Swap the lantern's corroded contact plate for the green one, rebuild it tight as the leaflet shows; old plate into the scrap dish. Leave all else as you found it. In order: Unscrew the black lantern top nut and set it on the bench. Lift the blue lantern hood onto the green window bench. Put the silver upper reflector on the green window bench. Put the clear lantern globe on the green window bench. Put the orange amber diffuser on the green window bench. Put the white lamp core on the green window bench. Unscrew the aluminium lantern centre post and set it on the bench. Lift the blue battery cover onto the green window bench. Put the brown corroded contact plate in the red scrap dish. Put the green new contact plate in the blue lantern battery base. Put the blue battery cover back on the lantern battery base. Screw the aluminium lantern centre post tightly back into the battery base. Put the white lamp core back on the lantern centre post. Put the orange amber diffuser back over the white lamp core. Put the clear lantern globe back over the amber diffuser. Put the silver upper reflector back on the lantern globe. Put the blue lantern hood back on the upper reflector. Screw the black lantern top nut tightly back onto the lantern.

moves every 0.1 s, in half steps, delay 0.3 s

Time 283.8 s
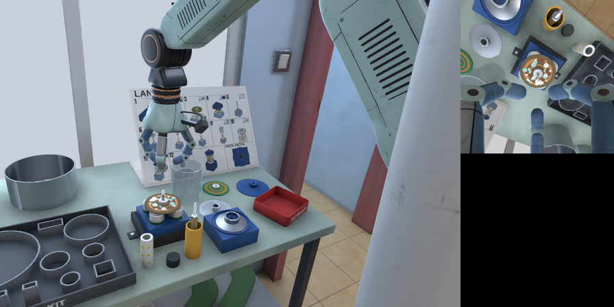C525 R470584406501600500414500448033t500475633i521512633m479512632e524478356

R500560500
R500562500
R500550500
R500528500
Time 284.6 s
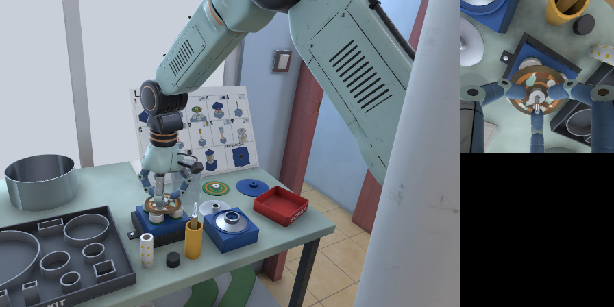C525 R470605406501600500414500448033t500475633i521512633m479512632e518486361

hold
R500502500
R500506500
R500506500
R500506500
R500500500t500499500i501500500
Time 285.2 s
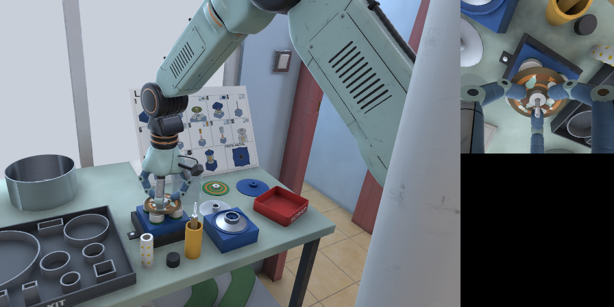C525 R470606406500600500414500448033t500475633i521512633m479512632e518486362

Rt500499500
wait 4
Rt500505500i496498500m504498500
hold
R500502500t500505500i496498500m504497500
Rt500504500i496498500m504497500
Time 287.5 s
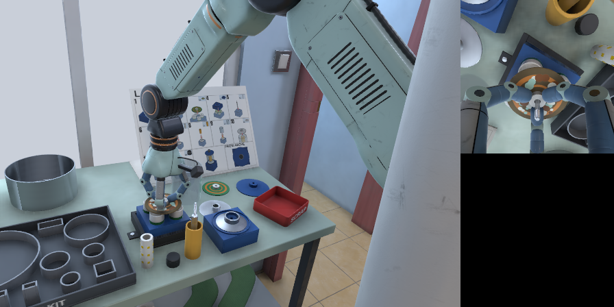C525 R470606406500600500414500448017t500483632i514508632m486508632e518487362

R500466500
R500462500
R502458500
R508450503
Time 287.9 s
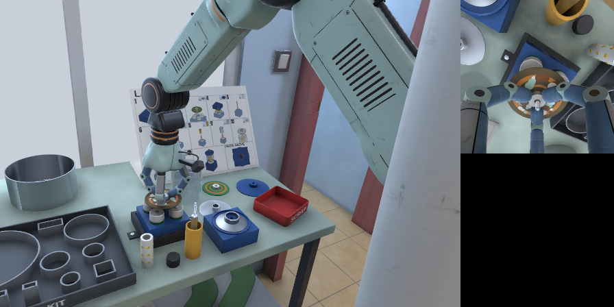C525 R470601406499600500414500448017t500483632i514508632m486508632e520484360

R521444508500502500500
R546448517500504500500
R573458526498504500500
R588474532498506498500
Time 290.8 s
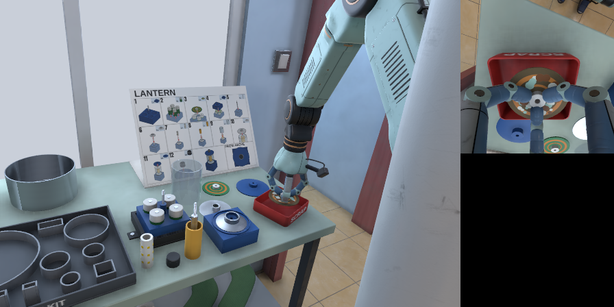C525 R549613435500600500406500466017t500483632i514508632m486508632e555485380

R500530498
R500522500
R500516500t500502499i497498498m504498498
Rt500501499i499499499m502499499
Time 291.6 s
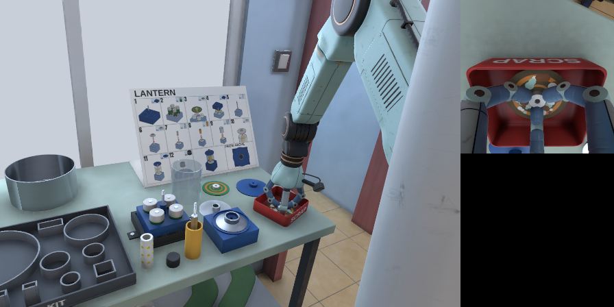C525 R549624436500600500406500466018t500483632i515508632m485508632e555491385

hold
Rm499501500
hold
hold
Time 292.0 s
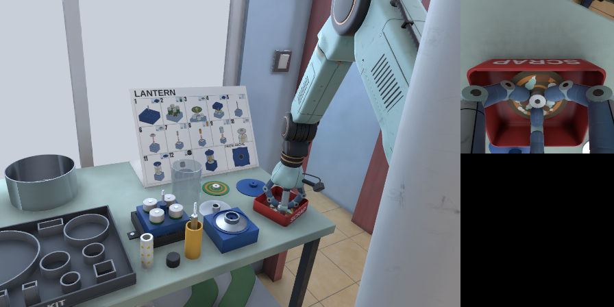C525 R549623436499600500406500466025t500479632i518510632m482510632e555491385

R500482500m499500500
R500460500t500497500i503502500m496502500
R500438500
R494424503t500497500i503502500
R473430513500498500500
R447446526500496498500
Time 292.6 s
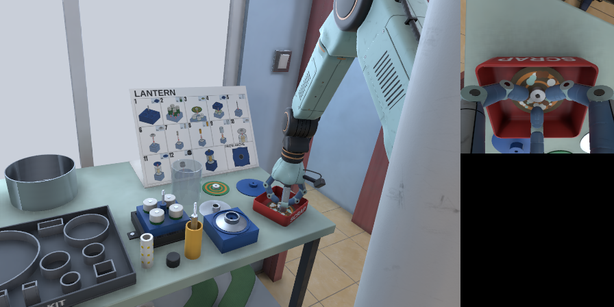C525 R549615436500600500406500466030t500477632i520511632m480511632e555486380

R424470537500494498500
R411490545500490500500
R405506547498490502500
R405518545500490502500
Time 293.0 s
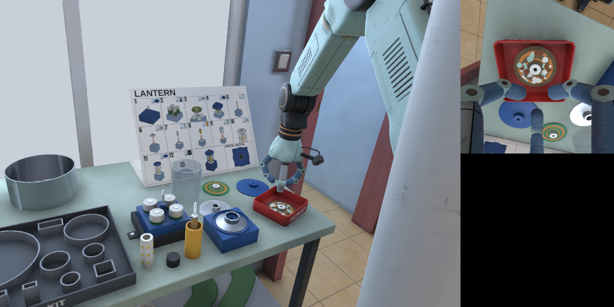C525 R539603441501600500407501464033t500475632i521512632m478512632e551483377

R407528545500490500500
R408536543500490500500
R416548540502490502500
R430554534502492502500
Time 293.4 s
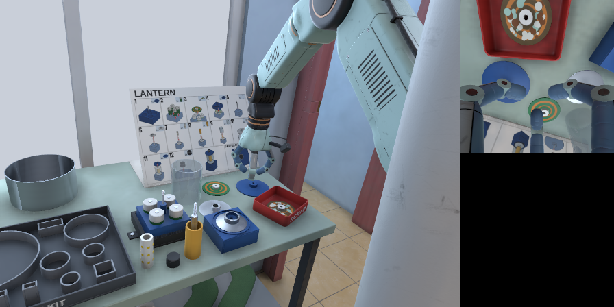C525 R520605450500600500409500458033t500475632i521512632m478512632e541495384

R454550523502494502500
R475540513502496502500
R493520505
R498508500
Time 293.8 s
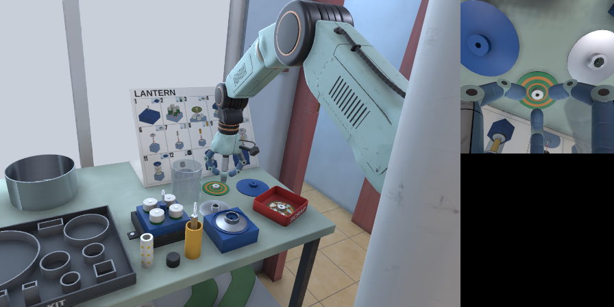C525 R502617458501600500413500451033t500475632i521512632m478512632e532511390

hold
hold
hold
R500504502
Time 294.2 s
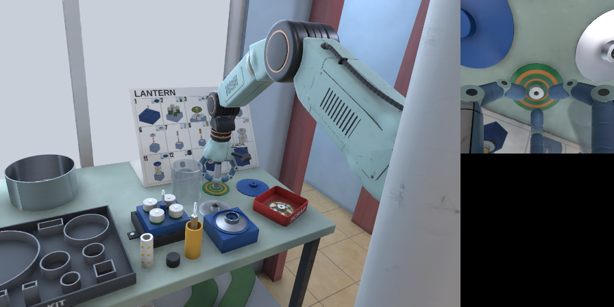C525 R501620459500600500413500451033t500475632i521512632m478512632e531513390

R500508502
R500512502
R500512500
R500512500
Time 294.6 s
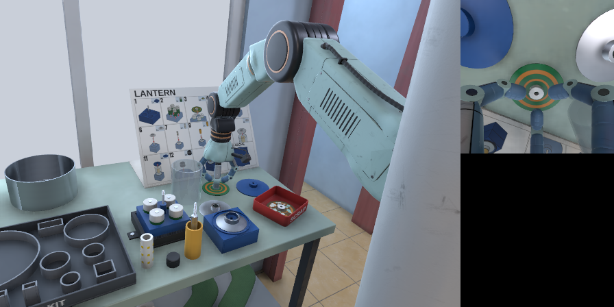C525 R501621459500600500413500451033t500475632i521512632m478512632e531513391

R500510500
R500508500
R500506500
R500506500
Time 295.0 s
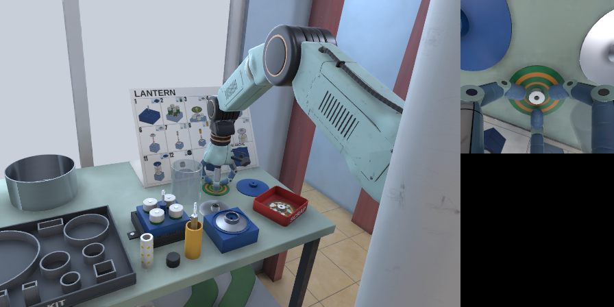C525 R501623459500600500413500451033t500475632i521512632m478512632e531515391

R500506500
R500506500
R500506500
R500500500t500500501m500501501
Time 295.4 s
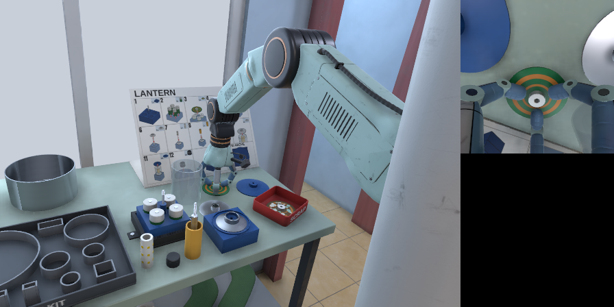C525 R501624459500600500413500451033t500475632i521512632m478512632e531516392

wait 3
Rt500499500
hold
Rt500505500i496498500m504498500
hold
Ri496498500m504497500
R500502500t500503500i496498500m504497500
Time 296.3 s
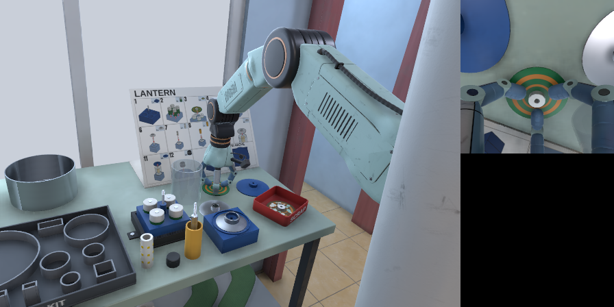C525 R501624459500600500413500451034t500475633i521512632m479512632e531516392

Rt500503500i496498500m504498500
Rt500503500i496498500m504498500
Rt500501500i496498500m504498500
Rt500499500i500499500m500499500
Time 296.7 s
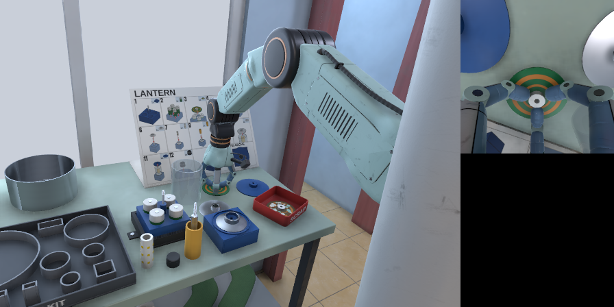C525 R501624459500600500413500451022t500481632i517510632m483509632e531516392

Rt500501499i498498498m503498498
Rt500504497i495497496m505497496
Rt500504498
hold
Ri495498498m505498498
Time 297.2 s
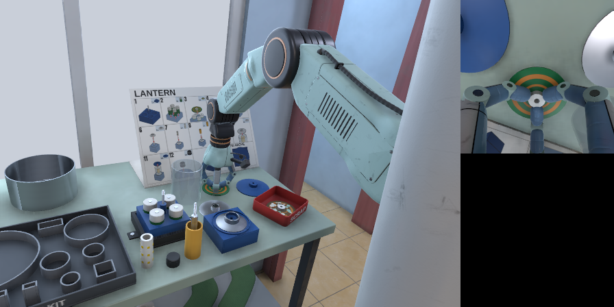C525 R501624459500600500413500451018t500482632i514508632m486508632e531516392

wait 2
R500492500
R500482500498498500500
R500464500
R500446500
R500430500
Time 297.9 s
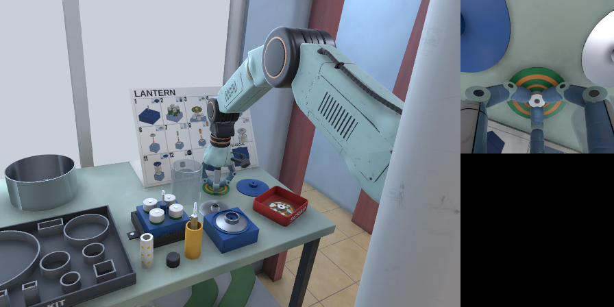C525 R501623459500600500413500450017t500483632i514508632m486508632e531515391

R500420500
R500412498
R495410493
R483414474
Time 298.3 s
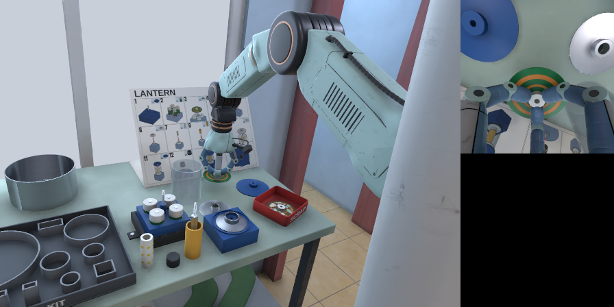C525 R501606459500600500413500450017t500483632i514508632m486508632e532507388

R472420453
R462438434
R455452423
R450472417498498500500
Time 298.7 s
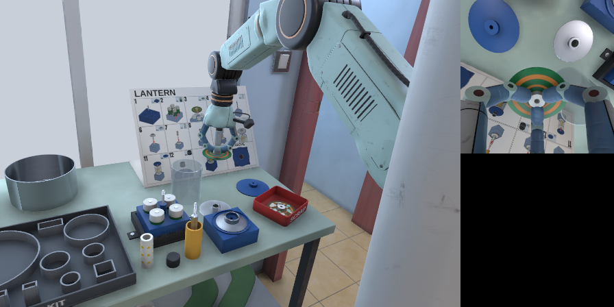C525 R498589453500600500413500450017t500483632i514508632m486508632e533495381

R448486414
R449496411m505497497
R449506411500498500500
R450516413
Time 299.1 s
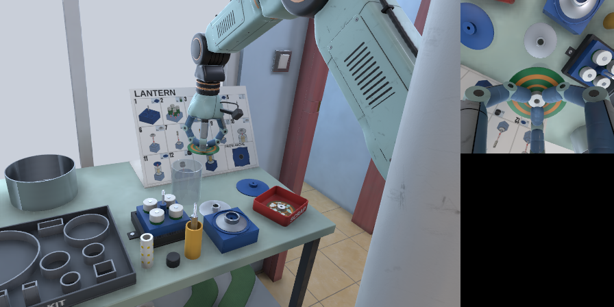C525 R487582435500600500414500449017t500483632i514508632m486508632e530484369

R452526417
R455538423
R462548434498498500500
R475546457
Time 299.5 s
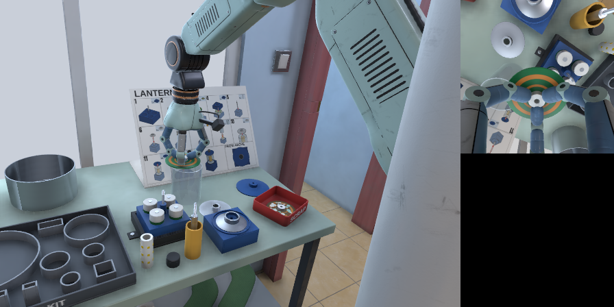C525 R475586414500600500414500448017t500483632i514508632m486508632e526479360

R487538477
R497520492
hold
hold
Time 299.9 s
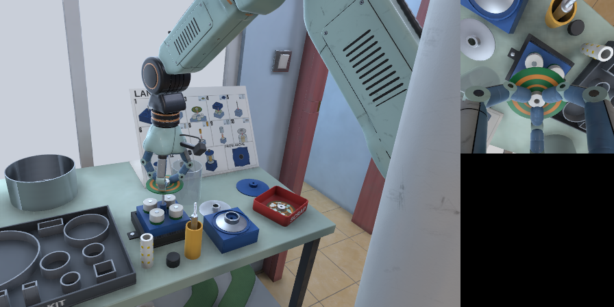C525 R470595406500600500415500448017t500483632i514508632m486508632e521481358

hold
R498500502
R498500504
R498502502
R500504500
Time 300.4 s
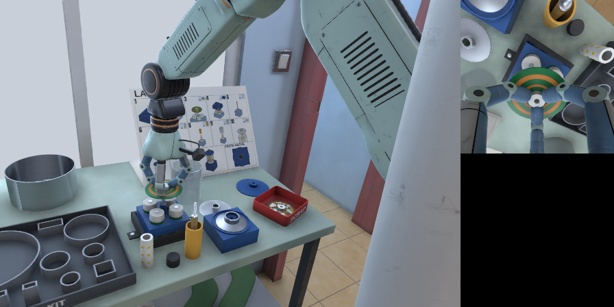C525 R470596406500600500415500448017t500483632i514508632m486508632e521482359

R500504500
R500506500
R500506500
R500506500
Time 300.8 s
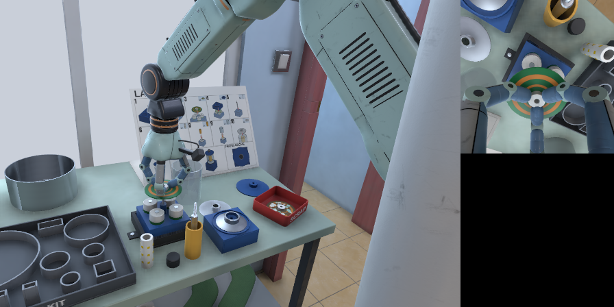C525 R470597406500600500415500448017t500483632i514508632m486508632e521482359

R500506500
R500510500
R500512500
R500512500
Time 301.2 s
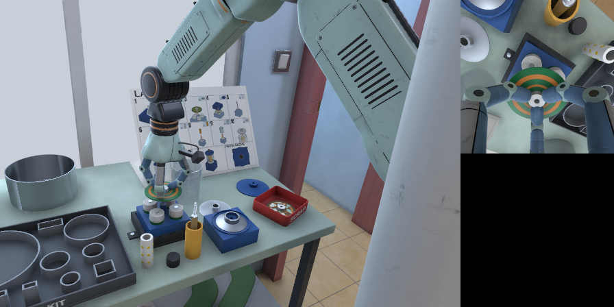C525 R470598406500600500415500448017t500483632i514508632m486508632e520483359

R500510500
R500510500
R500510500
R500510500
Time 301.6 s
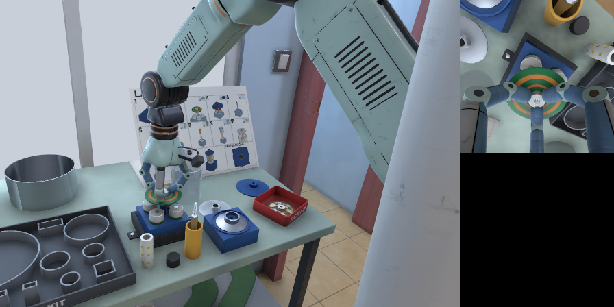C525 R470601406500600500415500448017t500483632i514508632m486508632e520484360

R500510500
R502512500
R500512500
R500510500
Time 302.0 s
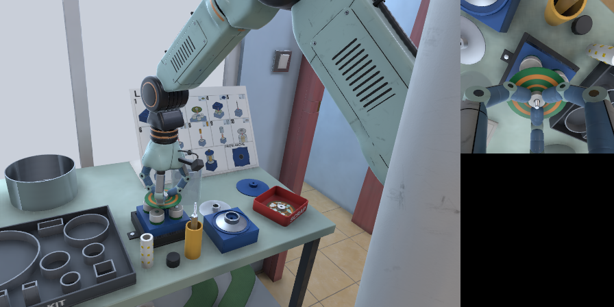C525 R470603406500600500415500448017t500483632i514508632m486508632e519485361

R500508500
R500506500
R500506500t500503499i496497497m505496497
R500506500
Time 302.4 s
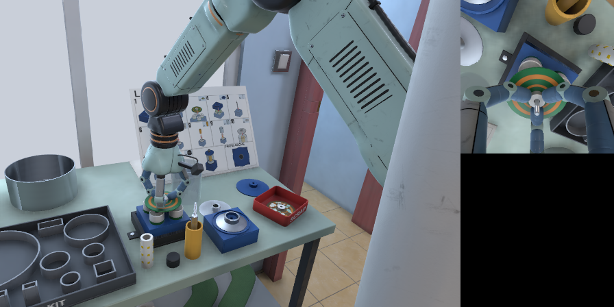C525 R470605406500600500415500448017t500483632i514508632m486508632e518486362

R500506500
R500504500
hold
hold
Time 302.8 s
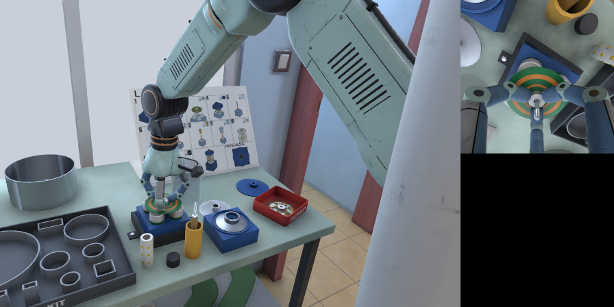C525 R470606406500600500415500448017t500482632i514507632m486507632e518487362

R500500500
hold
hold
hold
Rt500502499i497499498m503498498
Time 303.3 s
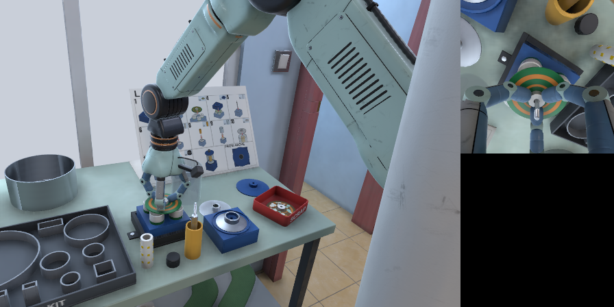C525 R470606406500600500415500448017t500482632i514508632m486507632e518487362

Rt500501500i499500500m501500500
Rt500498500i502501500m499501500
Rt500496500i503502500m497502500
Rt500493500i506503500m494503500
Rt500493500i506503500m493504500
Rt500494500m493504500
Rt500496501m495504501
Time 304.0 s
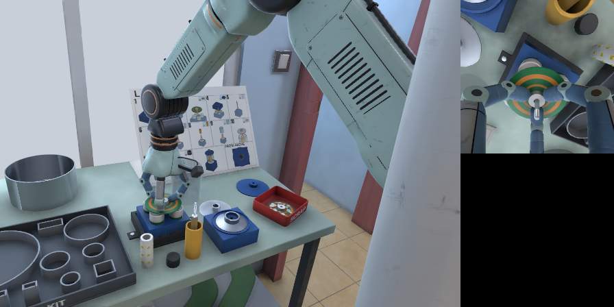C525 R470606406500600500415500448026t500478632i518510632m482510632e518487362

R500494500t500489502i507505501m492505501
R500480500t500484509i517511514m482511515
R500460500t500474513i523514513m474515514
R500436500t500470511i532519511m471517510
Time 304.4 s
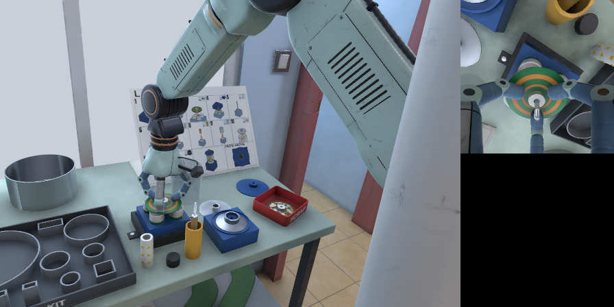C525 R470606406500600500415500448039t500471633i522512632m476514632e518486362

R500420500t500469506i529517504m473516503
R500414500i521512501
R500420500t500488499
R502430500
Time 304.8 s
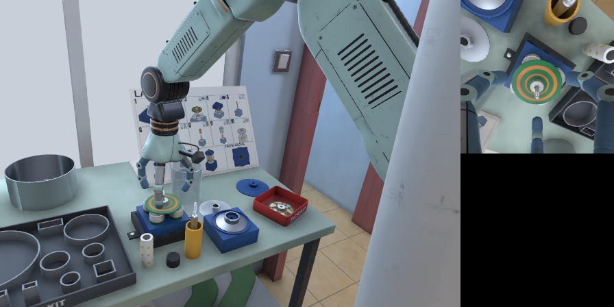C525 R470593406499600500415499448111t500437647i555532647m444532647e522480358

R506436501t500498500
R514442500
R520444500
R528448499
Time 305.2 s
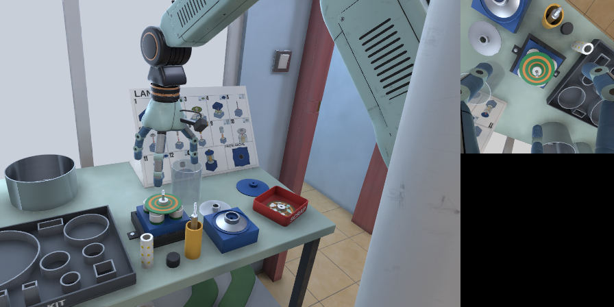C525 R471577406500600500415500448134t500425646i565537647m435538647e527475353

R534452500
R544458499
R552470498500502498500
R556484499
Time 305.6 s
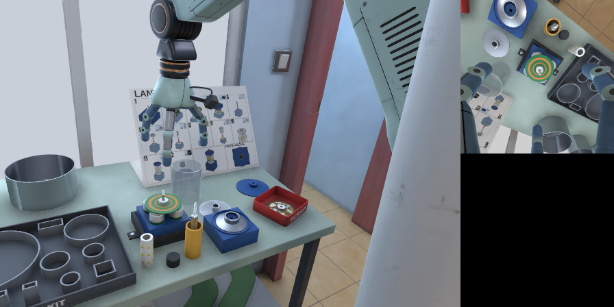C525 R477565406499600500415499448135t500425647i565537647m435538647e533470349

R558498499
R560510499
R556522497
R550532498
